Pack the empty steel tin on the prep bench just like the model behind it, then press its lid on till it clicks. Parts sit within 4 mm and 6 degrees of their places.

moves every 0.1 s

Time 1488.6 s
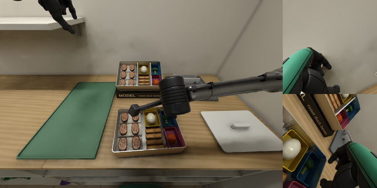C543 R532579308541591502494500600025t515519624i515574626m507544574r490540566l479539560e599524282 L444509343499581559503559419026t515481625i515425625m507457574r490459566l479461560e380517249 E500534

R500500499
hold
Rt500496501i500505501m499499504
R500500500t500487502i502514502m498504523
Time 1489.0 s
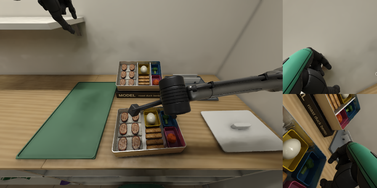C543 R532579308541591502494500600026t515519624i515575626m506544575r490540566l479539560e599523282 L444509343499581558503558419026t515481625i515425625m507457574r490459566l479461560e380517249 E500534

Rt500477501i504525500m498528544
Rt500475499i506524498m500552544
Rt500481497i503514497m503552527
Ri504508498m501536508
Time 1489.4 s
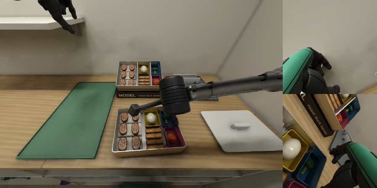C543 R532579308541591502494501600088t515492624i521602625m506588625r490540566l479539560e598524282 L444509343499581558503558419026t515481625i515425625m507457574r490459566l479461560e380517249 E500534

Rm501518501
hold
R501498501t500502500i501494501m500497499
R505492507500500502500t500508501i500488501m500489499
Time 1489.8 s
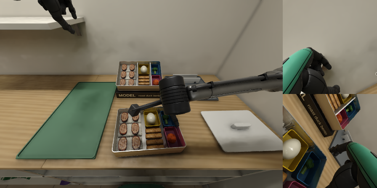C543 R532579308541591502494501600096t515489623i523605625m507604626r490540566l479539560e599524282 L444509343499581558503558419026t515481625i515425625m507457574r490459566l479461560e380517249 E500534

R509487515500500503500t500513501i500488501m500489500
R517487526500500505500t500515501i500488500m500488500
R523491536500500506500t500513500i500488500m500488500
R529495545500501508500t500512500i500489500m500488500
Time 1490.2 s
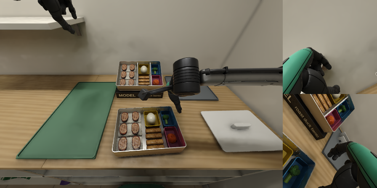C543 R537574318535594502494500600068t515505624i523588626m507588625r490540566l479539560e606524276 L444509343499581558503558419026t515481625i515425625m507457574r490459566l479461560e380517249 E500534

R532499550500501508500t500513500i500489500m500488500
R534500553500501508500t500512500i500488500m500488500
R535500553501501508500t500510500i500488500m500488500e512505487
R535499553501501509500t500509500i500488500m500488500e507503492
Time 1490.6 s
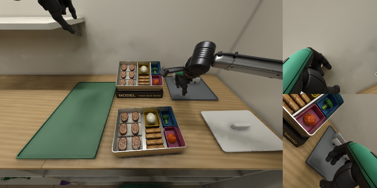C543 R550574339524597500496501600040t515519624i523573626m507573625r490540566l479539560e613527270 L444509343499581558503558419026t515481625i515425625m507457574r490459566l479461560e380517249 E500534

R534499553501501509500t500509500i500494500m500493500e503504497
R533500553500501509500t500509500i500494500m500495500e499505502
R533500553501501509500t500501499i500497499e494504508
R533501552501501508500t500501499i500495499m500496499r500501498l500500498e491504511
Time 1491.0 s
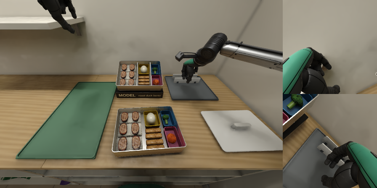C543 R563574361512599499497501600022t515528624i523565625m507565625r490540566l479539560e612529271 L444508342499581558503558419026t515481625i515425625m507457574r490459566l479461560e380517249 E500534

R531502551501500508500t500499500i500499500m500499500r500501500l501500500
R527504545501500507500t500504500i500499500m500499500r500500499l500500499
R522507537501501506500r500500498l500500499
R515511525501501505500t500501500r500500501l500500501
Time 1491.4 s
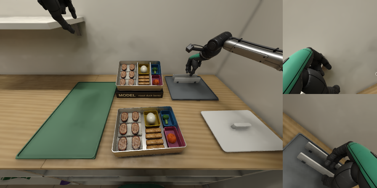C543 R575576380502600499498501600019t515529624i523563625m507564625r490540565l479539558e606531277 L444508342499581558503558419026t515481625i515425625m507457574r490459566l479461560e380517249 E500534

R508512516t500501500m500499500r500500501
R503509508501500502500t500502500i500499500m500498500r500500499l501500500
R501503503t500501500i500501500m500499500r500500501l501500500
Rm500501500r500500501
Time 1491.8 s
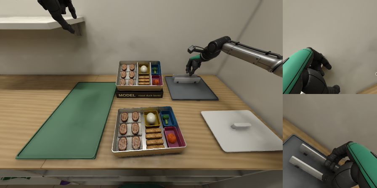C543 R577579385498600500498500600016t515531624i523562625m507562625r490540565l479539559e604533279 L444508342499581558503558419026t515481625i515425625m507457574r490459566l479461560e380517249 E500534

Rl500500501
R499501499
R498506499
R498512498499500499500
